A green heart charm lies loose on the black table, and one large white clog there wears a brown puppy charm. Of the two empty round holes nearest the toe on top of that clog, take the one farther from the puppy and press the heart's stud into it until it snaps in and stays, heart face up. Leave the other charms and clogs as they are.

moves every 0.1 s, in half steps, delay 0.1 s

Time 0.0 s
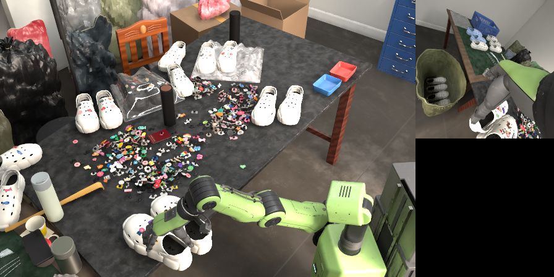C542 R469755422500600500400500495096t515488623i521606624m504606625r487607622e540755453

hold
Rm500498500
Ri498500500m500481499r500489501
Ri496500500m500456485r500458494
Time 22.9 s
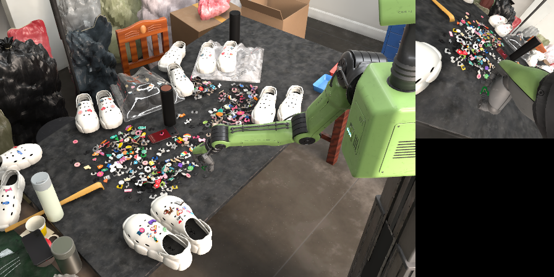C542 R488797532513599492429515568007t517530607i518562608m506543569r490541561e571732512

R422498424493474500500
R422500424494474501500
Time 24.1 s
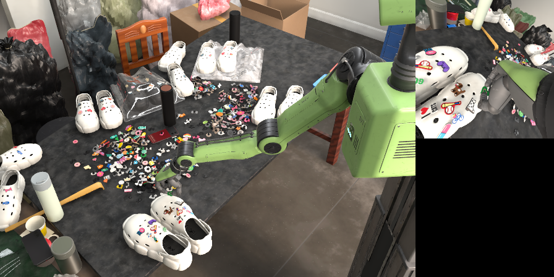C542 R461798506514598489410517541007t517530607i518562608m506543569r490541561e546723497

R499506494491518496500
R499508494489526494500
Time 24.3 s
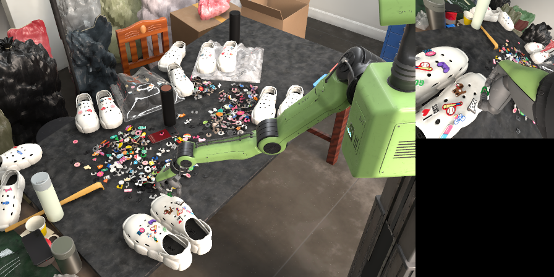C542 R461799505514598486413519545007t517530607i518562608m506543569r490541561e545721497

R499508494486530495500
R502508494488528496500
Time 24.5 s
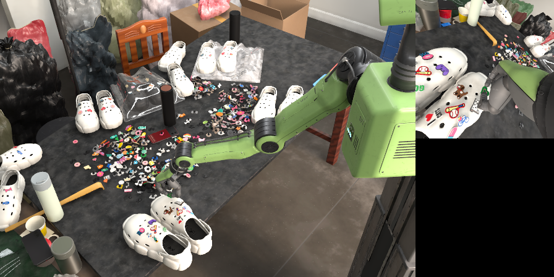C542 R461800504515597479418524552007t517530607i518562608m506543569r490541561e543720496

R502512494491520498500
R503516492494510498500
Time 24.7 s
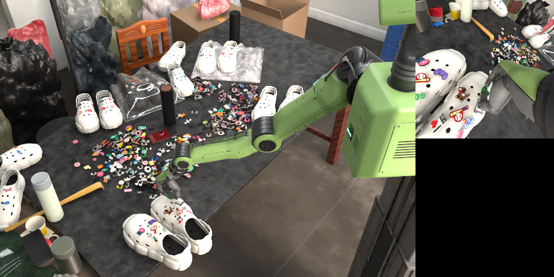C542 R461801503513596474424527559007t517530607i518562608m506543569r490541561e541719496

R502516494
R501514496
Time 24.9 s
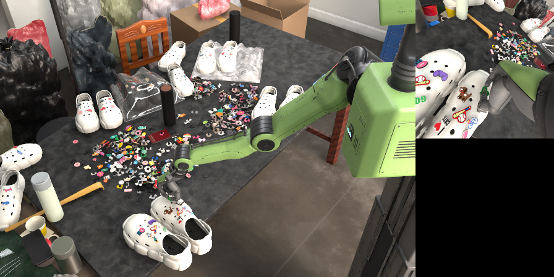C542 R462803503513595472426529561007t517530607i518562608m506543569r490541561e540717495

R501512498
R500506500
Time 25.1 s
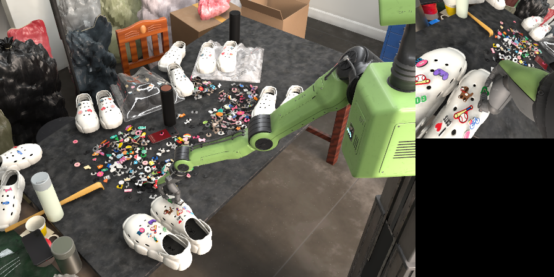C542 R462804502513595471426529561007t517530607i518562608m506543569r490541561e538716495

hold
hold
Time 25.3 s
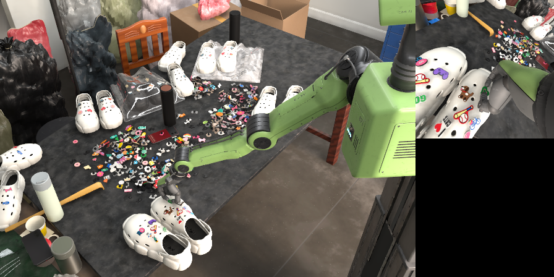C542 R462805502513595471426529560007t517530607i518562608m506543569r490541561e538716495

Ri500498500
Rt500501499i500499500
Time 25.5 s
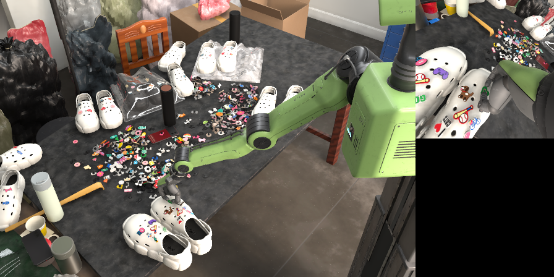C542 R462805502513595471426529560007t517530607i518562608m506543569r490541561e538716495

Rt500499500i500501500
Rt500497500i500502499
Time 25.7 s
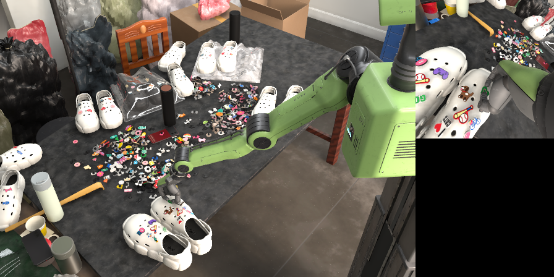C542 R462805502513595471426529560007t517530607i518562608m506543569r490541561e538716495

Rt500496500i500503499
Rt500498500i500503500
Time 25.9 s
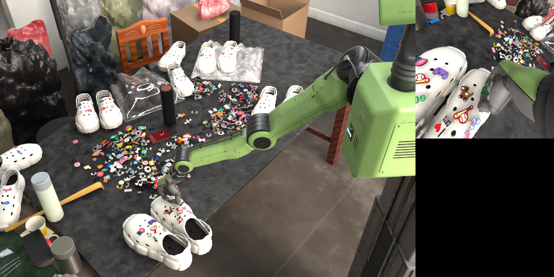C542 R462805502513595471426529560010t517528607i518563608m506543569r490541561e538716495

Rm500500503r500499503
R498498499m500500504r500499504
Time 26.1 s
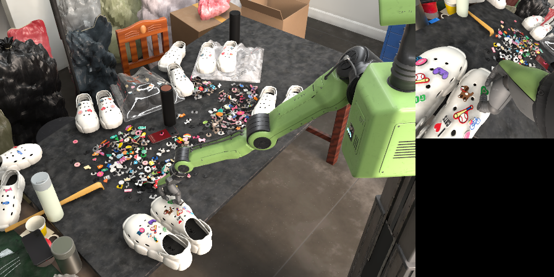C542 R462805502513595471426529560012t517527607i518565608m506543569r490541561e538716495

R498494499m500500504
R497490500m500500503r500500502
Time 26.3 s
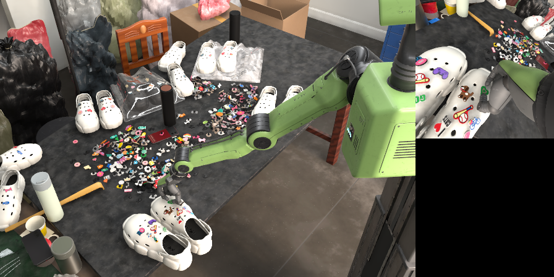C542 R462805502513595471426529560012t517527607i518566608m506543572r490540564e538716495

R500490500t500505499i500496500r500500502
R500492500502496501500i500495500
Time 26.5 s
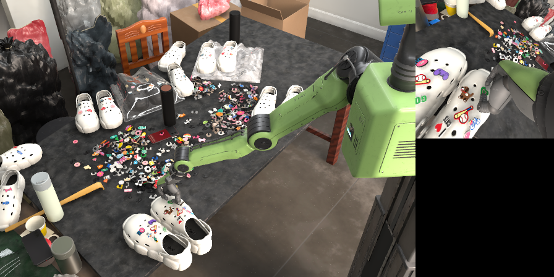C542 R461803502513595472426529561012t517527607i518566608m506543573r490540565e539717495

R502496501503492502500t500505500i500495500
R502498501508484503500i501495500
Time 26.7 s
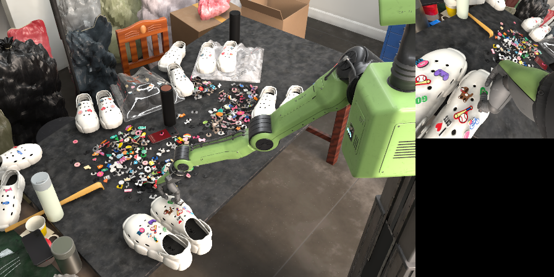C542 R461803502513595473424528559006t518531606i518562608m506543574r490540566e541718495

R501498498509478504500i501495500
R500498497510474507500t500502500i501495500
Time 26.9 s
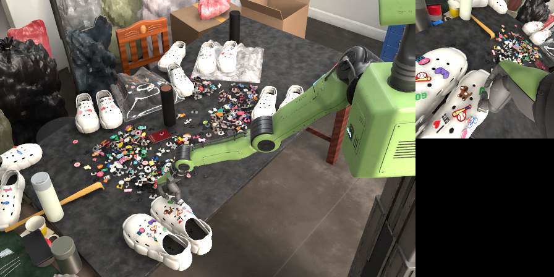C542 R462802503514596476420525555003t517533607i518559608m506543574r490540566e542720496

R502498497511476508500t500503500i500495500
R502498497508482506500t500503500i500495500
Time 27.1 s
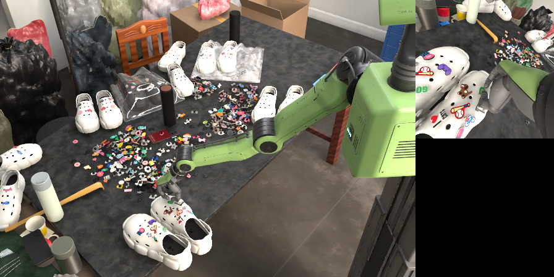C542 R462802503513597482415521548001t517534607i519556608m506543574r490540566e545722496

R501502498505488504500t500503500i500495500
Rt500503500
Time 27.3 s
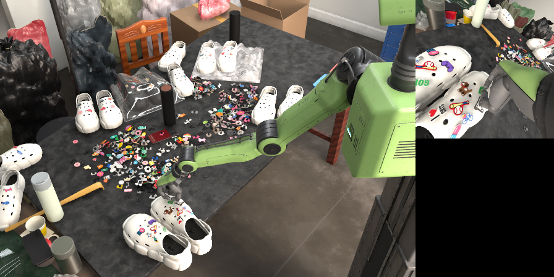C542 R462802503512598485412518543000t518536607i519554608m506543574r490540566e546723495

R501502498500498500500t500503499
Rt500504499
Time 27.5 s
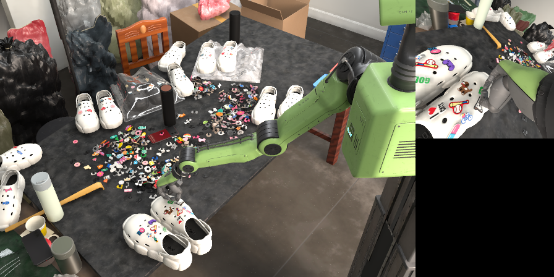C542 R462803503512598486411517542000t518537607i519552608m506543574r490540566e546723495

R500500500500500500500t500505499
R500498500
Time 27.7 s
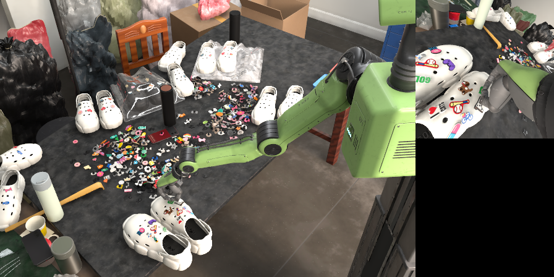C542 R462803503512598486411517542000t517539606i519552608m506543574r490540566e546723495

Rt500501499i500498498
R500500500t501501499i501496498m500500498r500500498
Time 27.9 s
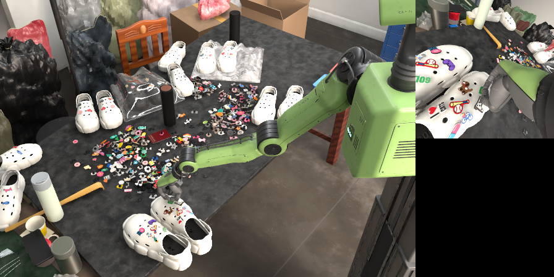C542 R462802503512598486411517542000t517540607i519552609m506543574r490540566e546723495

R500502500m500500497r500500497
R501508498m500500497r500500497
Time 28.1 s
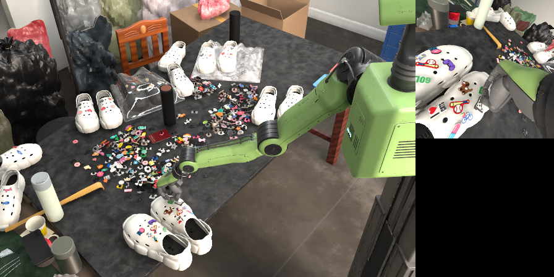C542 R462803503512598486411517542000t518540606i519551608m506543573r490540565e546723495

R501514498500498500500t500502499m500500497r500500497
R502520497r500501498
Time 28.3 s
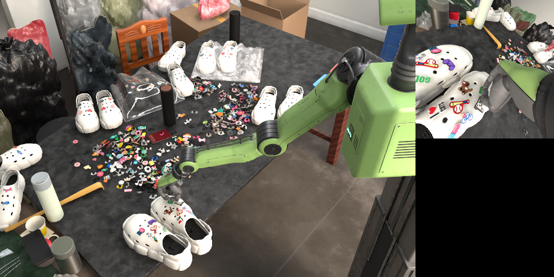C542 R462804503512598486411517542000t518539606i520551608m506543571r490540563e545722495

R505522496m500501498r500501498
R510526497500498500500t501507496i501494496
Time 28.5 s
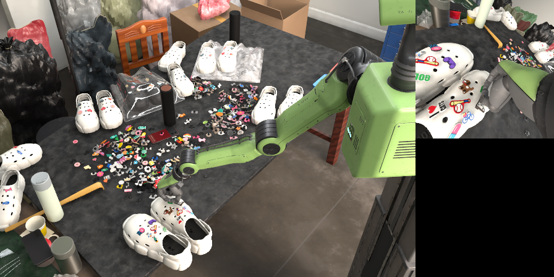C542 R462805502511598486410516541000t517539606i520550607m506543569r490541562e544721495

R514536498t503517489i503485489
R517542498t505526482i505479482m500500498r500501498
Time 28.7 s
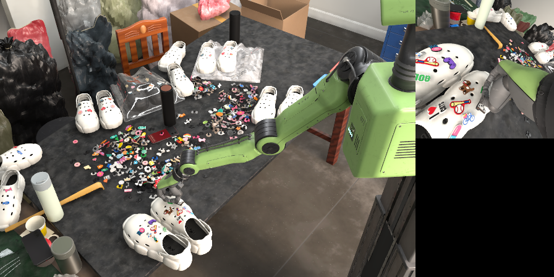C542 R461805502510599486410515540000t517539605i520550606m506544569r490541561e543720495

R520546497499498494500t505527481i505478481m500500497r500501497
R520550497i505478482
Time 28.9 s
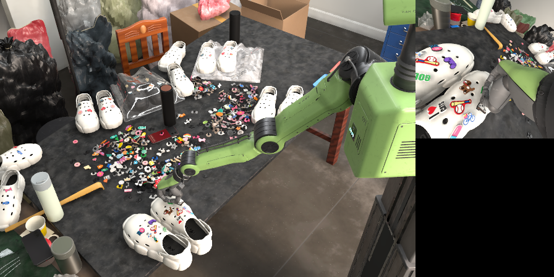C542 R461806502509599486410514540000t517539604i520549605m506544568r490542560e541719495

R492508501498500499500m500500497r500501497
R489510502t505527482
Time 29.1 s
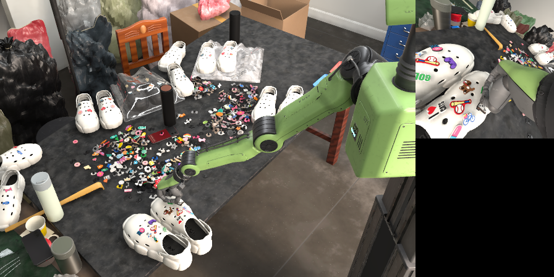C542 R461806502509599486409514540000t517539604i520549605m506544566r490542558e541719495

Rm500501498
R506510502t506526480i506478480
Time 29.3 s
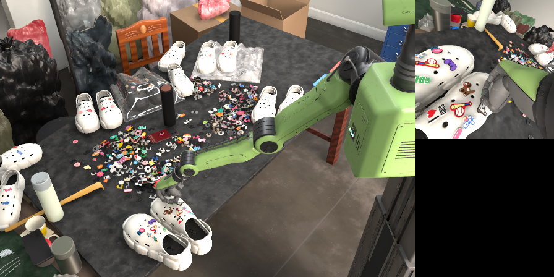C542 R458806502509599486409514540000t517540605i520550607m506544564r490543557e540718494

Rm500501499r500500499
R509510502
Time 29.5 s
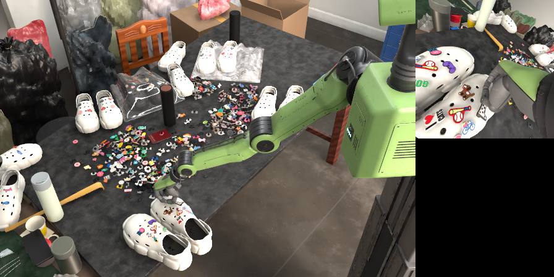C542 R459806502509599486409514540000t517541605i520550607m506545563r490543556e540718494

R506508502
R506506502501498498500i506478480
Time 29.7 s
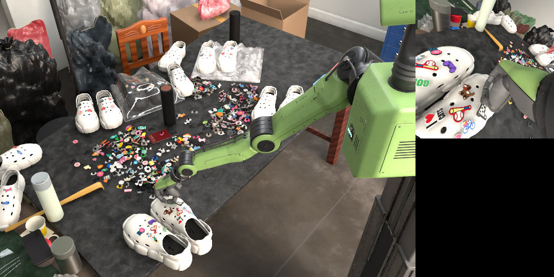C542 R459806502509599486409514540000t517541605i520550607m506545563r490543556e540718494

Rt505524480i506479480
R506504502t504521482i505482483m500500498r500501499
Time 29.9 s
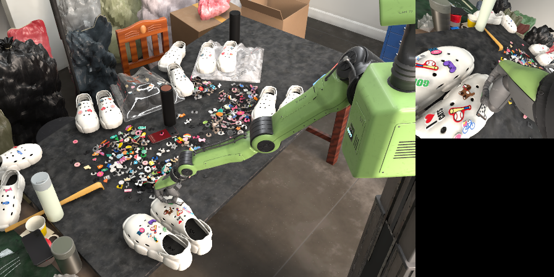C542 R459806502509599486409514539000t517541606i520550607m506545563r490543556e541718494

R513502502500502497500t504518486i505485487m500501497r500501498
R524496505500504497500t503515488i504488489m500500498
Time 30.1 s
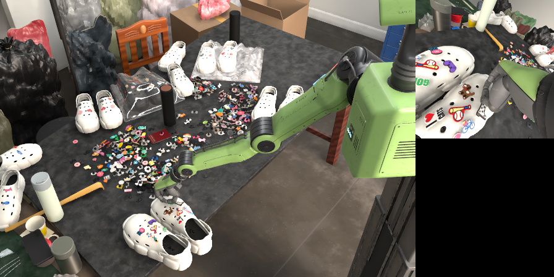C542 R459806502509599486409514540000t517541605i520550607m506546562r490543555e542720495

R524474508501506498500t502510491i503492492m500500501r500499500
R514446511501506498500t501497498i501507499m500499503r500497505
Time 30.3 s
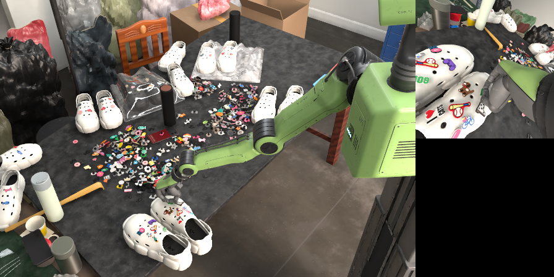C542 R462805503510599486410515541000t517541605i519550606m506546561r490544554e548724496

R514430515501510496500t499483501i498520502m500499509r500497511
R520432520500512493500t499480503i498523503m500498508
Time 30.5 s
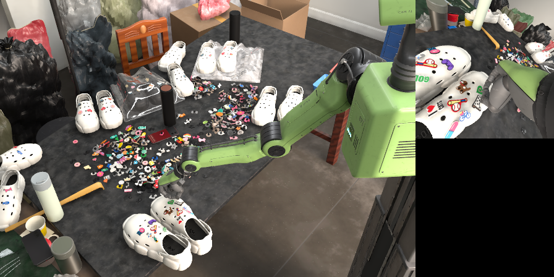C542 R463798504510599486411515544000t517540603i520553605m506545563r490541557e552727497

R524448518502510494500i498516502m500500507r500500507
R520466513501508496500t500493500i499506500m500500506r500500503
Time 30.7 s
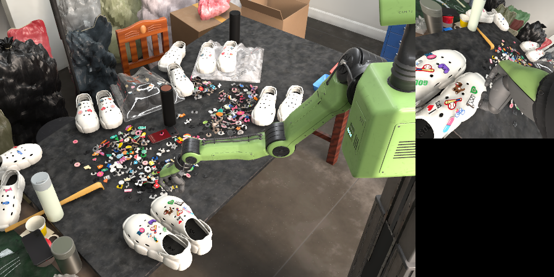C542 R466791507512598486414517548017t516525606i518570608m506544569r490540564e555728499

R512484507t500499500i499500500m500500504
R503494502500502500500
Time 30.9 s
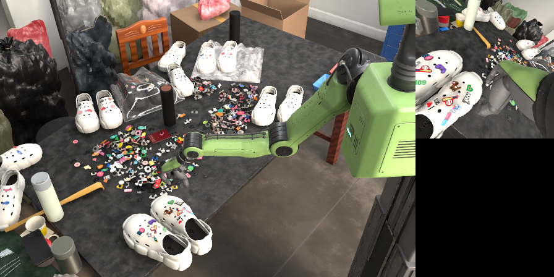C542 R468788508513598486415518550022t516521606i517573608m506544573r490540566e556729500

Rt500501500i500498500
hold
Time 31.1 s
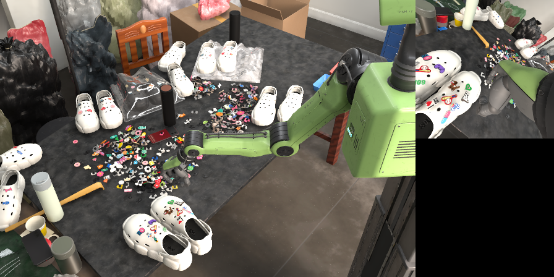C542 R468787508513598486416518551021t516522606i517572608m506544574r490540566e557729500

Rt500501500
hold
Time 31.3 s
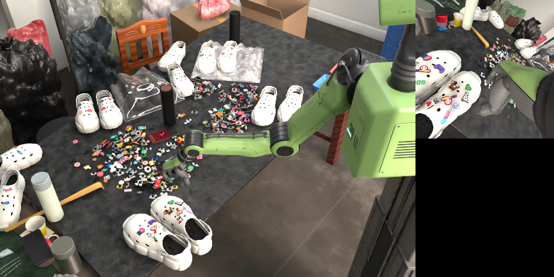C542 R468787508513598486416518551020t516522606i517571608m506544574r490540566e557729500

hold
Rt501501500i500499500
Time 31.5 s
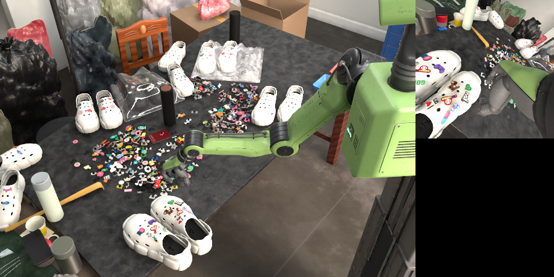C542 R468787508513598486416518551020t516522606i517571608m506544574r490540566e557729500

hold
hold
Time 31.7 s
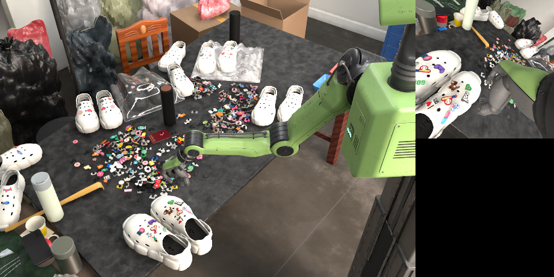C542 R468787508513598486416518551019t517523606i517571608m506544574r490540566e557729500

Rt500501500
hold
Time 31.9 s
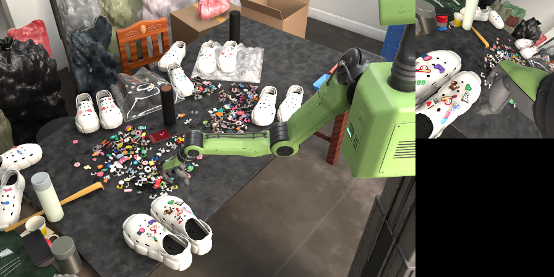C542 R468787508513598486416518551019t517523606i517570608m506544574r490540566e557729500

done
